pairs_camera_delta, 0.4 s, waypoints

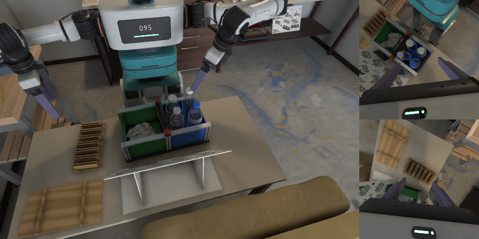R -457 -51 715, -1 62 79, -48 -69 54, 90. L 89 -164 785, -28 47 84, 49 -68 55, 128. Base. Camera 1616, 1 -62 -79

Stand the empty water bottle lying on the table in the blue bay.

R: position x=+0 y=+0 z=+0 | L: position x=-1 y=-5 z=-2 rotation rx=-6.7 ry=+14.9 rz=+3.8 | base forward=+0 left=+0 turn_left=+0.0
